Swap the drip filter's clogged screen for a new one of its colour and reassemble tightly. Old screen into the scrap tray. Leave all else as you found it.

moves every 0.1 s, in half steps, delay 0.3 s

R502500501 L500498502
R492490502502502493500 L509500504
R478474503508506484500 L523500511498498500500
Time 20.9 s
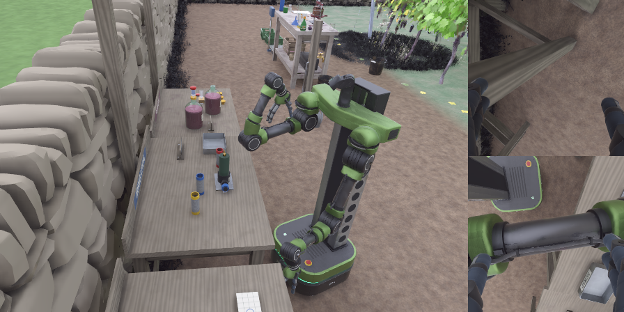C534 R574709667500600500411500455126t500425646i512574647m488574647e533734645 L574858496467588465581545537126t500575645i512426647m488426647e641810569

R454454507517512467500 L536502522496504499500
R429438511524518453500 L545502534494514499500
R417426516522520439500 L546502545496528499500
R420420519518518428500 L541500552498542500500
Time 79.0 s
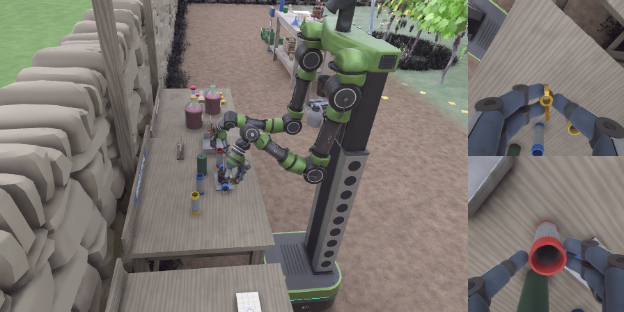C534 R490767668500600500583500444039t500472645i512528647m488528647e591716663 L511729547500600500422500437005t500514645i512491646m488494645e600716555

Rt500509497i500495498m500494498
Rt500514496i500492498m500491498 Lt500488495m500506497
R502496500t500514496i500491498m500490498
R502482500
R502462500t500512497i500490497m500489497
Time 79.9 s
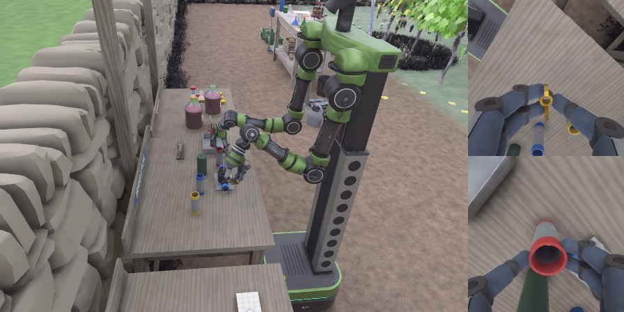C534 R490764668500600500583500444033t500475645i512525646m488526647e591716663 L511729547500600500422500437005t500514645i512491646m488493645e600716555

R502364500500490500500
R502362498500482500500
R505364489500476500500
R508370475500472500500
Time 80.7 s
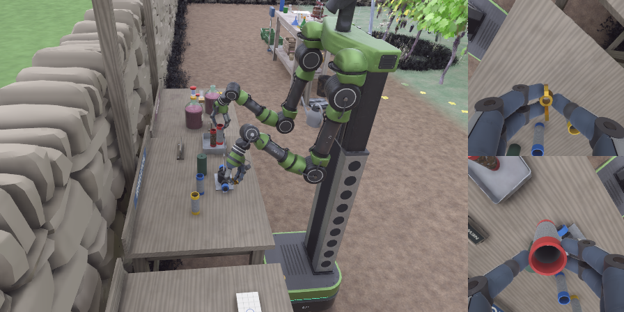C534 R491722667499600500590501455033t500475645i512525646m488525647e579714663 L511729547500600500422500437005t500514645i512491646m488493645e600716555

R526496373500480500500
R525502385
R519502408498494500500
R514502432
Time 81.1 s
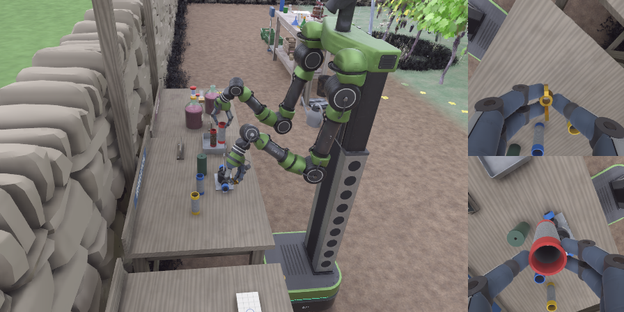C534 R494713648500600500596500472033t500475645i512525646m488525647e576713658 L511729547500600500422500437005t500514645i512491646m488493645e600716555

R509500463
hold
R504498498
hold
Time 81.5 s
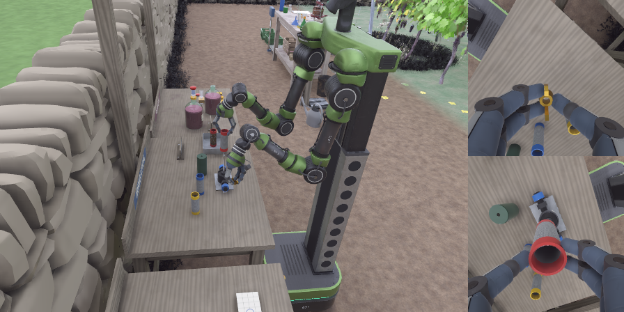C534 R497714631500600501597501478033t500475645i512525646m488525647e576713653 L511729547500600500422500437005t500514645i512491646m488493645e600716555

hold
R502514500500500498500
R502528500
R502540502498500496500
R502546502
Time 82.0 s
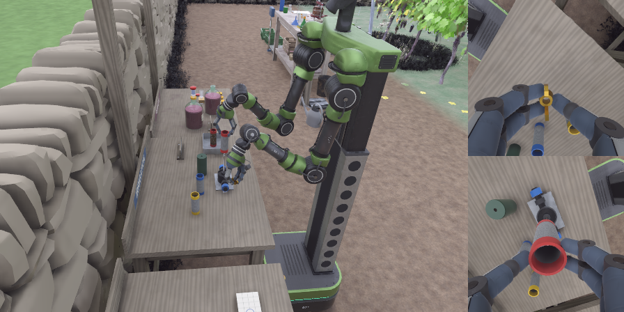C534 R498714629500600500597500478033t500475645i512525646m488525647e576713653 L511729547500600500422500437005t500514645i512491646m488493645e600716555

R502558502
R502570502
R502580500
R504588500
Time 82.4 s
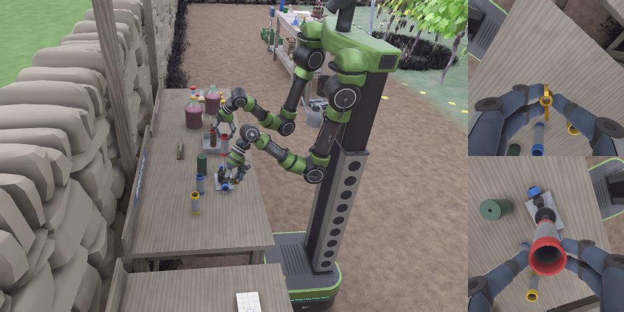C534 R498720628501600499597498478033t500475645i512525646m488525647e578713654 L511729547500600500422500437005t500514645i512491646m488493645e600716555

R504590500
R502584502
R502568502
R502550502500500502500
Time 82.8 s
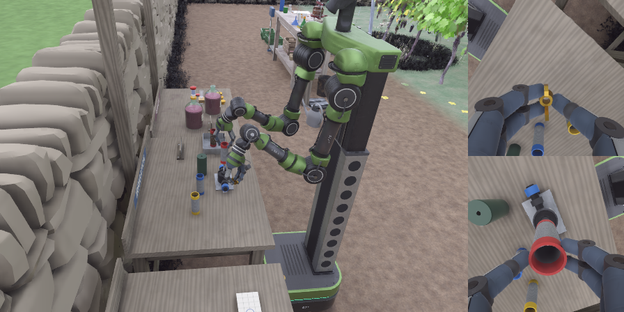C534 R498734628502600499597498478033t500475645i512525646m488525647e585715657 L511729547500600500422500437005t500514645i512491646m488493645e600716555

R502536500
R502526500
R502522500
R502518500
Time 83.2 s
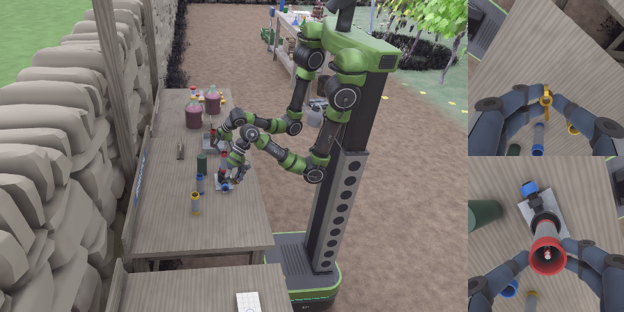C534 R498747629502600499597498478033t500475645i512525646m488525647e589716659 L511729547500600500422500437005t500514645i512491646m488493645e600716555

R502512500
hold
hold
R502500502
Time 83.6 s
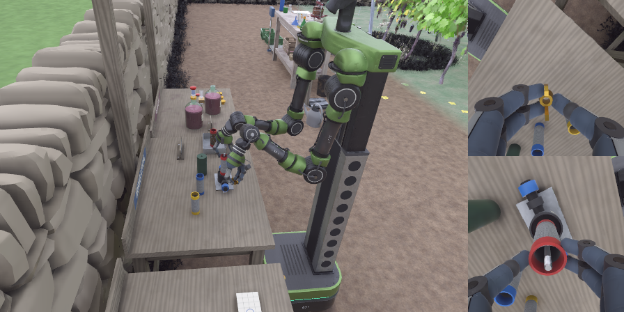C534 R498751629501600499597499478033t500475645i512525646m488525647e591716660 L511729547500600500422500437005t500514645i512491646m488493645e600716555

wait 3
Rt500506499i500495499m500495499
Rt500500501i500499500m500499500
Rt500499500i500502500m500502500 Lt500488495i500512495m500505498
Rt500498500i500503500m500503500
Rt500497499i500504500m500504500
R502500500t500491500i500508500m500508500
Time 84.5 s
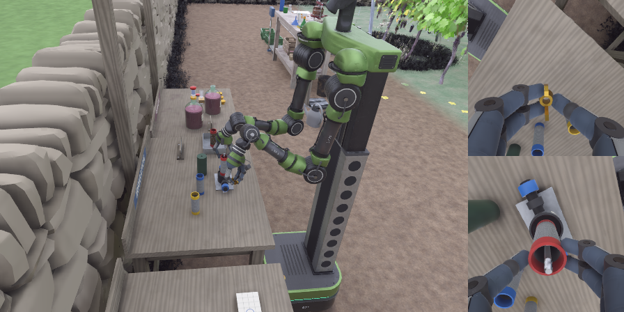C534 R498752629501600499597499478035t500474646i512525646m488526647e591716660 L511729547500600500422500437005t500514645i512491646m488493645e600716555

hold
hold
Rm500502500
hold
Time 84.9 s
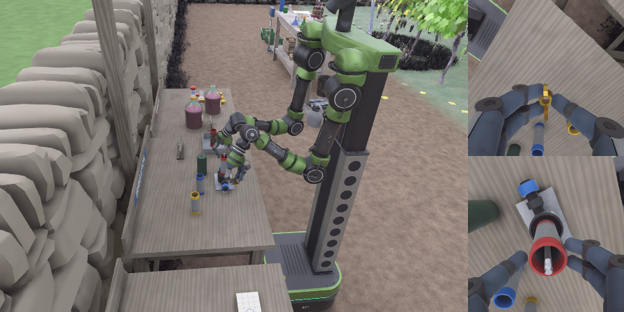C534 R498752629501600499597499478047t500468645i512531646m488532647e591716660 L511729547500600500422500437005t500514644i512491646m488493646e600716555

R502488500
R502468500
R500440502
R496414504
R475412516500502500500
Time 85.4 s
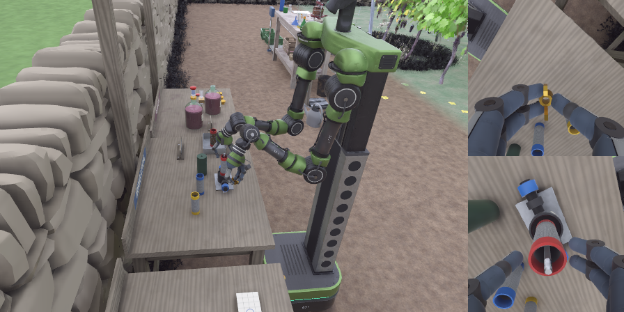C534 R498752629501600499597499478053t500464646i512535646m488535647e591716660 L511729547500600500422500437005t500514644i512491646m488493646e600716555

R447432533500506500500
R418460548500512500500
R403482557502518500500
R399500562502524502500
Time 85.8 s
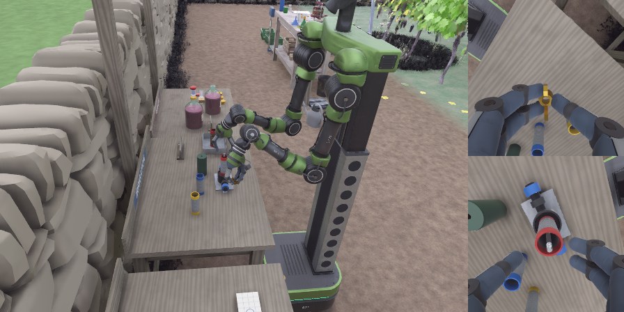C534 R496739629501600499597499477053t500464646i512535646m488535647e587715658 L511729547500600500422500437005t500514644i512491646m488493646e600716555

R401514562502524502500
R413536554502522502500
R430558545500516502500
R455570530
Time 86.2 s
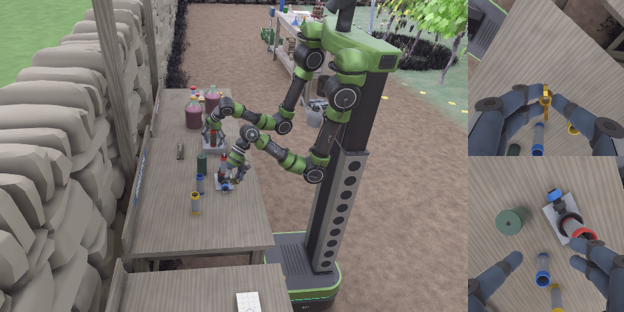C534 R480735638501600499595499468053t500464646i512535646m488535647e573712656 L511729547500600500422500437005t500514644i512491646m488493646e600716555

R477566516
R493548507
R500526502
hold
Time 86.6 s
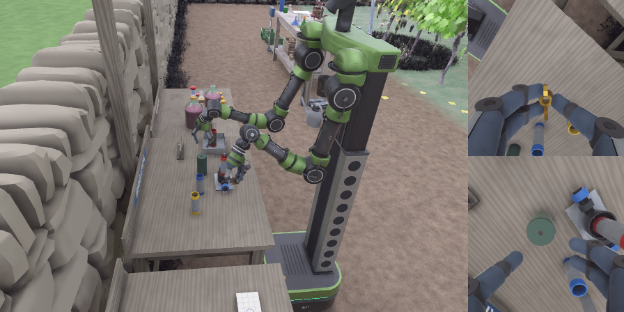C534 R467743647501600499591499458053t500464646i512535646m488535647e564709657 L511729547500600500422500437005t500514644i512491646m488493646e600716555

hold
hold
R502516500t500496500i500504500m500504500
R502534500t500487500i500513500m500512500
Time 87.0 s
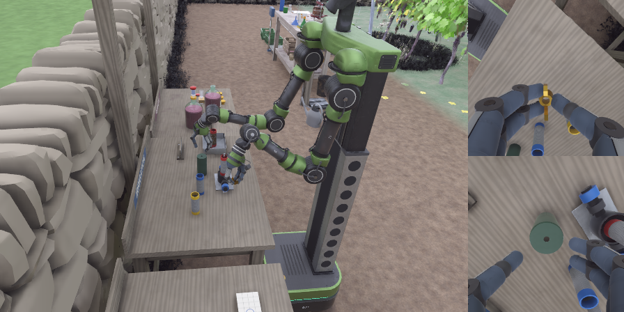C534 R466750648501600500591499458053t500464646i512535646m488535647e565709657 L511729547500600500422500437005t500514644i512491646m488493646e600716555

R502558500m500512500
R502574500t500491500i500509500m500509500
R500584498
R500582498
